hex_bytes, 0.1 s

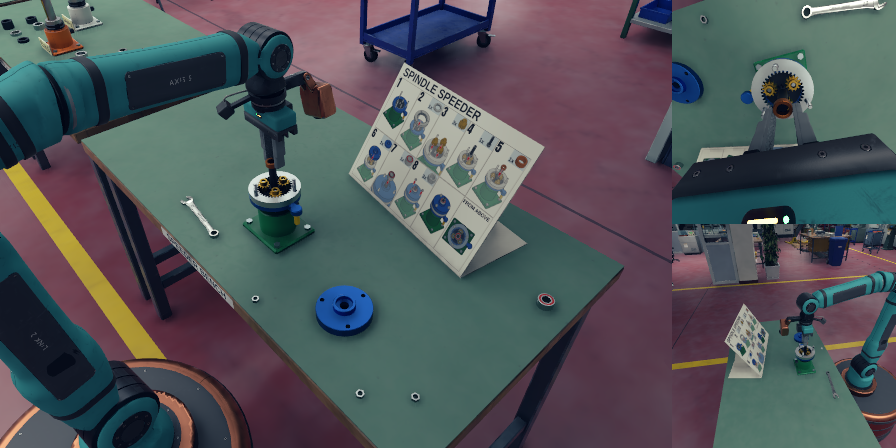R -129 599 880, 0 100 0, -66 0 75, 25. Camera 789, 0 66 75, 100 1 0

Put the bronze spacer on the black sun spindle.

80780A861800800800CF2
